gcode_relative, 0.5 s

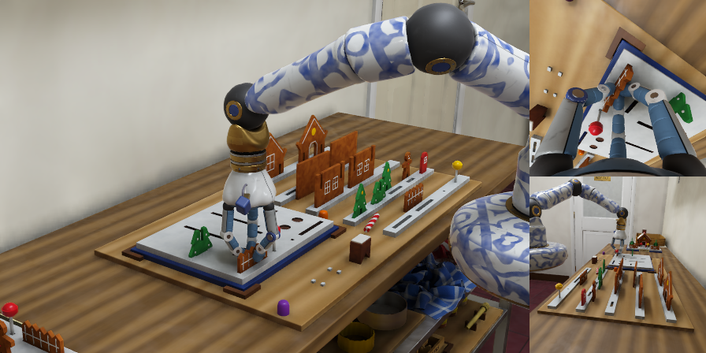R 559 135 836, -4 4 -100, 91 -40 -6, 5, tips 0 -12 146, 7 6 145, -8 6 144. Camera 314 1274 1397, 18 -92 -34, -98 -20 1

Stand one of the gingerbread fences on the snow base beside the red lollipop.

G91 G1 X0.0 Y0.0 Z0.0 A0.0 B0.0 C0.0 S22.6
M100 (thumb) 0.0 -11.4 2.0
M100 (index) 13.7 6.9 3.4
M100 (middle) -12.5 6.5 3.3
